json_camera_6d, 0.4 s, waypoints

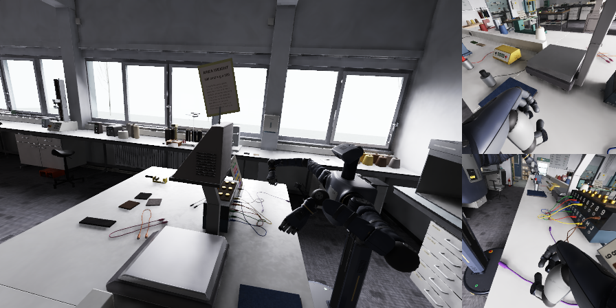R 397 279 1681, 33 94 -1, -53 18 -83, 4, tips 18 33 105, 18 59 106, 6 43 73, -10 40 65, -21 39 59. L 245 345 905, -32 73 61, 74 -21 64, 7, tips 17 -32 107, 18 -63 108, 6 -44 74, -10 -40 66, -22 -39 59. Base. Camera 761, 7 -97 -25
{"right": {"position": [0.397, 0.279, 1.681], "rotation": [0.782, -0.283, -0.555, -0.526, 0.177, -0.832], "gripper": 0.004, "thumb": [0.018, 0.033, 0.105], "index": [0.018, 0.059, 0.106], "middle": [0.006, 0.043, 0.073], "ring": [-0.010, 0.040, 0.065], "little": [-0.021, 0.039, 0.059]}, "left": {"position": [0.245, 0.345, 0.905], "rotation": [-0.596, -0.652, 0.469, 0.737, -0.213, 0.641], "gripper": 0.007, "thumb": [0.017, -0.032, 0.107], "index": [0.018, -0.063, 0.108], "middle": [0.006, -0.044, 0.074], "ring": [-0.010, -0.040, 0.066], "little": [-0.022, -0.039, 0.059]}, "base": [0.000, 0.000, 0.000]}

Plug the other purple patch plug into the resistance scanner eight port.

{"right": {"position": [0.465, 0.329, 1.650], "rotation": [0.716, -0.269, -0.644, -0.629, 0.151, -0.762], "gripper": 0.006, "thumb": [0.018, 0.032, 0.107], "index": [0.018, 0.062, 0.108], "middle": [0.006, 0.044, 0.075], "ring": [-0.010, 0.040, 0.066], "little": [-0.021, 0.040, 0.059]}, "left": {"position": [0.245, 0.345, 0.905], "rotation": [-0.596, -0.652, 0.469, 0.737, -0.212, 0.642], "gripper": 0.007, "thumb": [0.017, -0.031, 0.107], "index": [0.018, -0.063, 0.108], "middle": [0.006, -0.044, 0.075], "ring": [-0.010, -0.040, 0.067], "little": [-0.021, -0.039, 0.059]}, "base": [0.000, 0.000, 0.000]}
